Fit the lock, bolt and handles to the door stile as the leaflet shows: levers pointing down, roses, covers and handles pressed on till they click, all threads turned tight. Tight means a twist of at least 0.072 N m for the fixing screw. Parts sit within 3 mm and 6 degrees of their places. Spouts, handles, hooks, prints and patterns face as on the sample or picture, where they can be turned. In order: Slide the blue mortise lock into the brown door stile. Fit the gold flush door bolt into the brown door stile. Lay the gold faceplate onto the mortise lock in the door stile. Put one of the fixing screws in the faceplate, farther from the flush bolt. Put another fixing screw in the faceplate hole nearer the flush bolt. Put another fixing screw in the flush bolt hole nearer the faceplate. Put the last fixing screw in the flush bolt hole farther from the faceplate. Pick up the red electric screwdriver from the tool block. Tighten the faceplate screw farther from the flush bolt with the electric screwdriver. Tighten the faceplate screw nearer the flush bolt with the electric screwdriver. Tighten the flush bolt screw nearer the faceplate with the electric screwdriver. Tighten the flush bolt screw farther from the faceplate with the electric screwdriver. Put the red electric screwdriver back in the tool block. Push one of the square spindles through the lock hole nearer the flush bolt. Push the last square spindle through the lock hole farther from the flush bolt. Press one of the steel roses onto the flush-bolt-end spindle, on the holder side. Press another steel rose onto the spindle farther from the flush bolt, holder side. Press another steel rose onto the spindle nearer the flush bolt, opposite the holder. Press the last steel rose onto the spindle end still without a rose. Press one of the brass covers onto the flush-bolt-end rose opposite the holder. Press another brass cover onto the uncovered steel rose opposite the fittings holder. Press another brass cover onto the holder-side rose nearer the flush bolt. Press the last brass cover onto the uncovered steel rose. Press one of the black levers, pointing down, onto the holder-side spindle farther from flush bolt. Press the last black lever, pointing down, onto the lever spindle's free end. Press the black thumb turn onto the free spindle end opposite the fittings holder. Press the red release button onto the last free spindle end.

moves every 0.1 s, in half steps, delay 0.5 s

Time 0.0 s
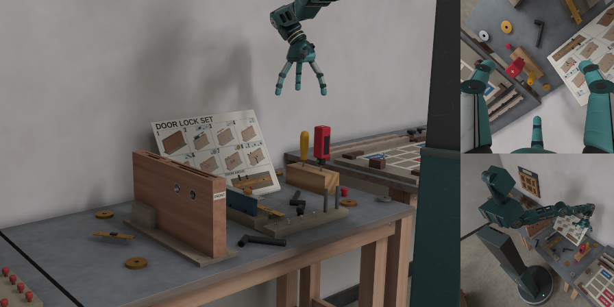C513 R556560728500600500415500553148t500416653i573542653m427542653e560482677

hold
R496506500502502502500t500506500i495497500m505497500
R490516501504506502500t500512500i490494500m510494500
R478538502508514505500t500511500i490494500m510494500
R464562500513524509500t500509500i491495500m509495500
R458570499513528509500t500506500i491495500m509495500e496590476
R459564493513528509500t500505500i491495500m509495500e496616470
R461558489513526507500t500505500i491495500m509495500
R461554487513528509500t500507500i491495500m509495500
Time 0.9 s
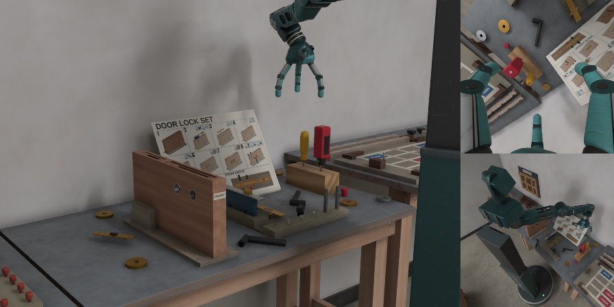C513 R555562728499600502417498555133t500425653i565538653m435538653e560483677

R452566475513540509500t500508500i490494500m510494500
R441576460513552511500t500508500i490494500m510494500
R434576442509560509500t500508500i490494500m510494500
R435570428503564510500t500508500i490494500m510494500
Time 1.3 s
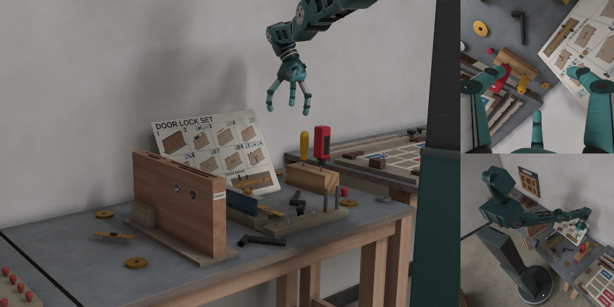C513 R547575728494599512429488570111t500433653i554531653m446531653e559500673

R438558418497566508500t500508500i489494500m511494500
R444548410492566505500t500509500i489494500m511494500
R447536405486564503500t500512500i495497500m505497500
R449530399484560503500t500512500i495497500m505497500
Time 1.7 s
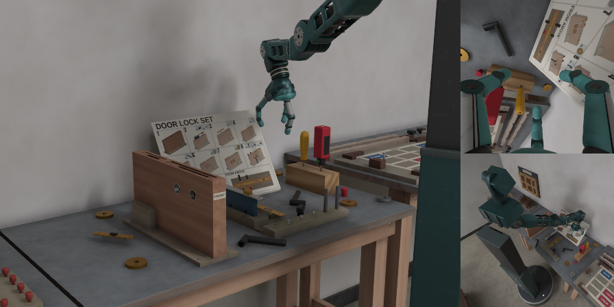C513 R536589722493597522455477586087t500443653i543525653m457525653e557514666

R453522397484558503500t500513500
R457518395484556505500t500506498i491495497m509495497
R460516392484556505500t500520493i473484487m527484487
R466516390486556507500t500502499i498499499m502499499
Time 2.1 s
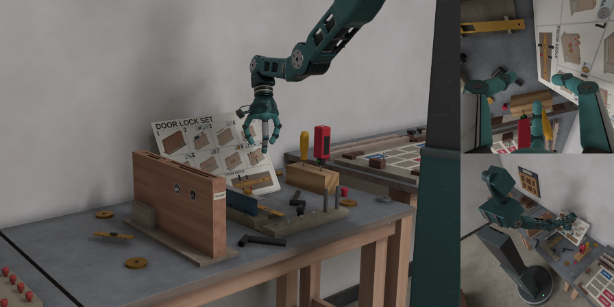C513 R523600705500598521499479598061t500454653i530518653m470518653e555529654

R471516396488558507500t500513496i489494495m511494495
R475516405491558509500t500493504i514508506m486508506
R483518433494546506500t500495503
R491520461496532504500
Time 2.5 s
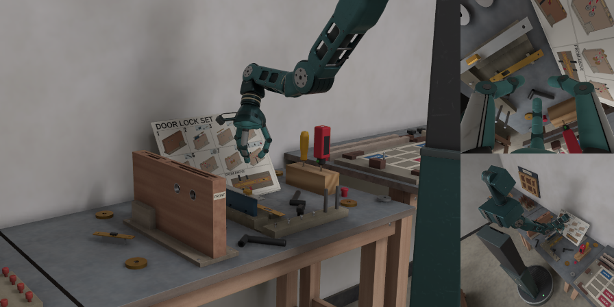C513 R514605683504599510539490592041t500468652i523513651m477513651e555540641

R495516486498516502500
R498512498t500499500
hold
R502504500
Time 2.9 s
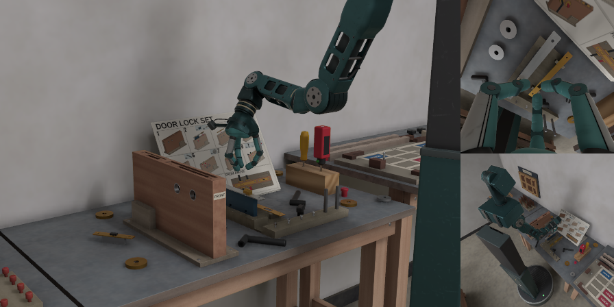C513 R508608662501600501572499569028t500475651i518510650m482510650e561551625

hold
hold
hold
R500510502
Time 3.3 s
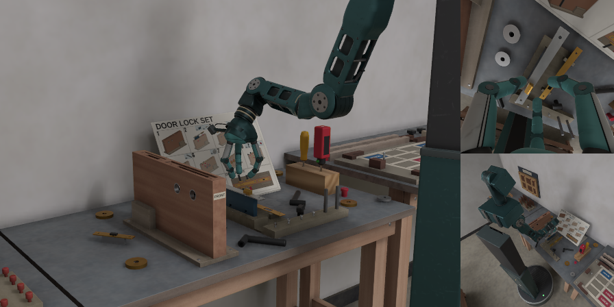C513 R507611659500600500579500562042t500470653i525515652m475515652e564553620

R502522502
R506540502
R506550502
R506548500
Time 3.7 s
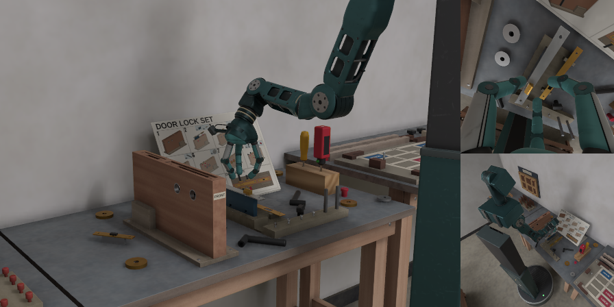C513 R507612659500600500579500562043t500470652i525515652m474515652e564553620

R502536500t500503500i498499500m502499500
R502526500t500509500i493496500m507496500
R500518500t500512500i490494500m510494500
R500512500t500504500i497498500m503498500
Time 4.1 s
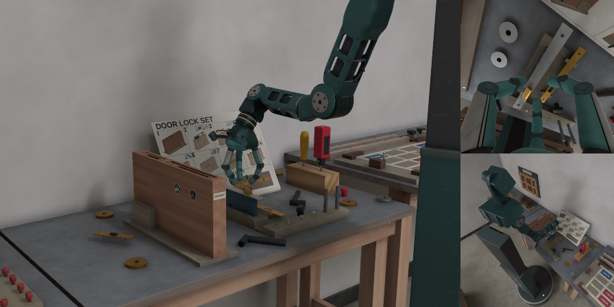C513 R508617659500600500579500562043t500470652i526515652m474515652e564553620

Rt500507496i490494495m510494495
Rt500516491i480488487m520488487
Rt500525486i471483479m529483479
Rt500523487i476486482m524486482
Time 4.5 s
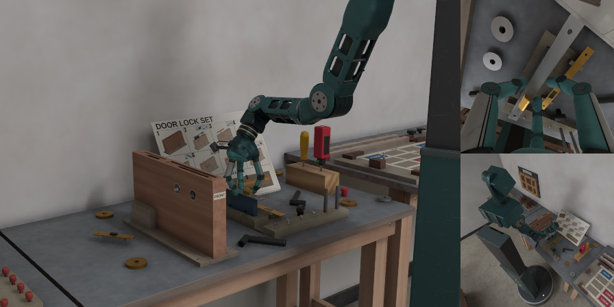C513 R508625659500600500579500562034t500475653i522513653m478513653e564553621

Rt500525487i481489486m519489486
R502496502t500525487
hold
R500498502500500498500
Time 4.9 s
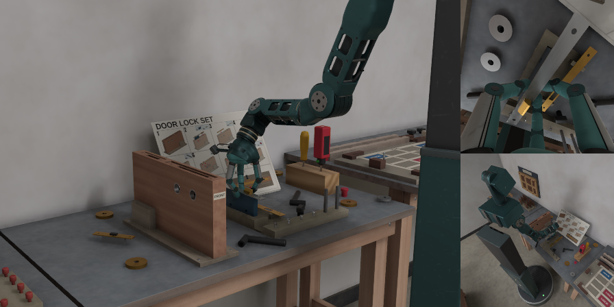C513 R508626659500600500579500562013t500480651i510506648m489506648e564553621

hold
hold
R502496500
hold
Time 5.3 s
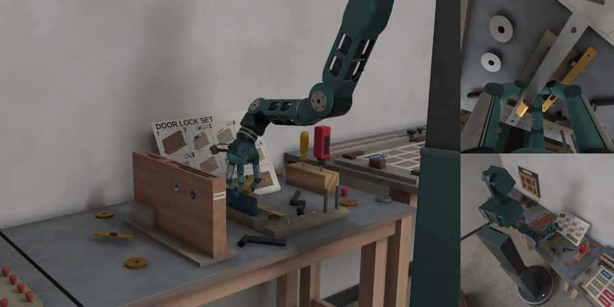C513 R508626659500600500579500562008t500479651i507504647m493504647e564553621

hold
R502484500
R502470500
R498448494
R491428485
R479418461502500502500
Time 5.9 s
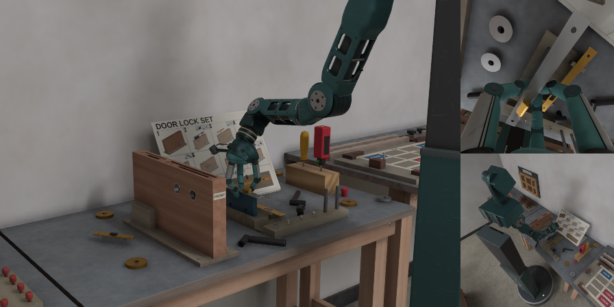C513 R508626659500600500579500562008t500479651i507504647m493504647e563552622

R470416440504500504500
R463418426504500504500
R461416423502502504500
R459418423
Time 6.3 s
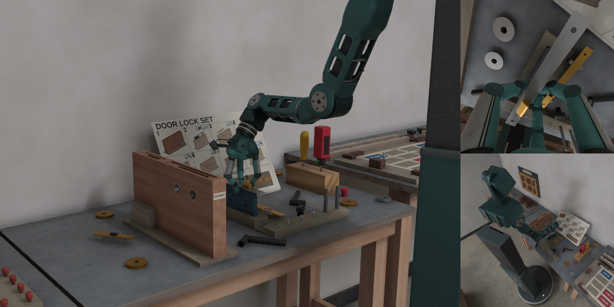C513 R508621659500600500579500562008t500479651i507504647m493504647e564553620

R459418427
R455416429498500498500
R453416431498500494500
R451416429498498494500
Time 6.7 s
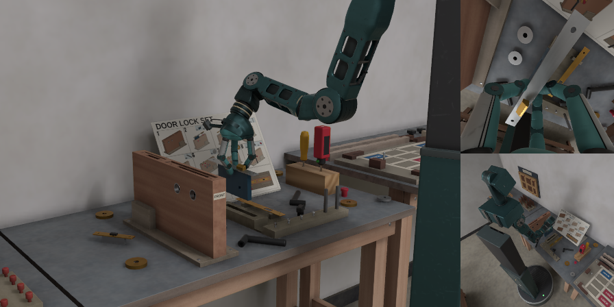C513 R502604649499600502579500562008t500479651i507504647m493504647e565555614

R453420425498498496500
R455430425
R459442427498498500500
R468466444498500502500
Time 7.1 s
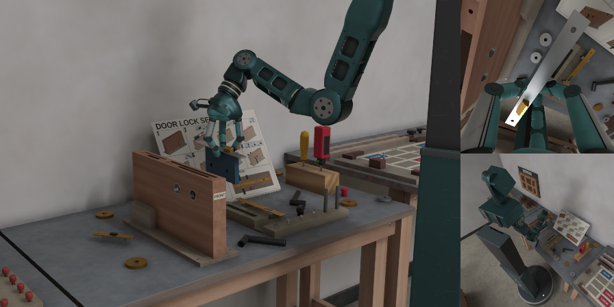C513 R494588633498600503579500561008t500479651i507504647m493504647e561555611

R479492463496500502500
R489506483
R496504496498500502500
R500502502
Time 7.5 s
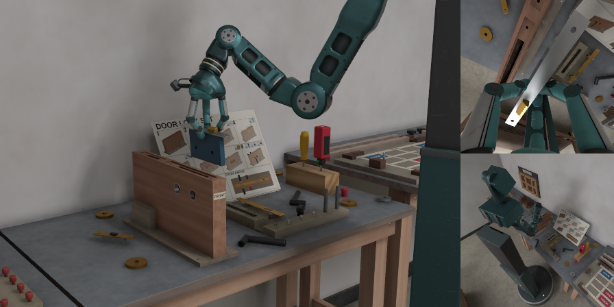C513 R484572618502600502579498562008t500479651i507504647m493504647e549550609

R502500502
hold
hold
hold
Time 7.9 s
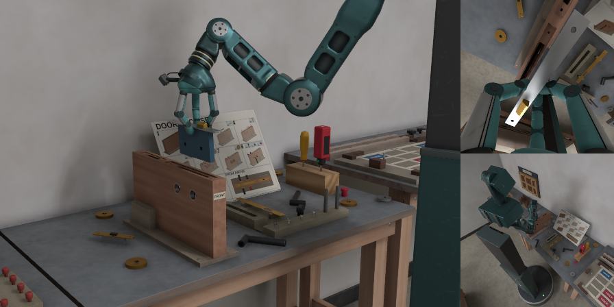C513 R478569609501600500579499562008t500479651i507504647m493504647e545548606

R496506496498500504500
R491514493496500506500
R491524491494500506500
R491526491496500506500
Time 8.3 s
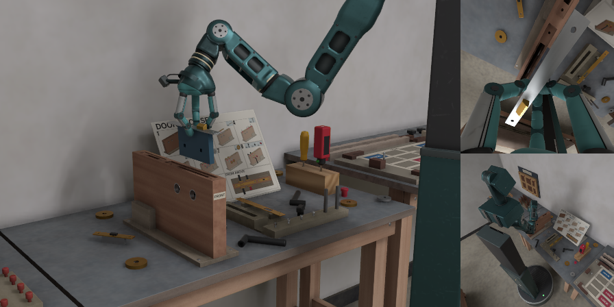C513 R478570609501600500579500562008t500479651i507504647m493504647e545549606

R496530494
R498528498
R502536500
R502544500
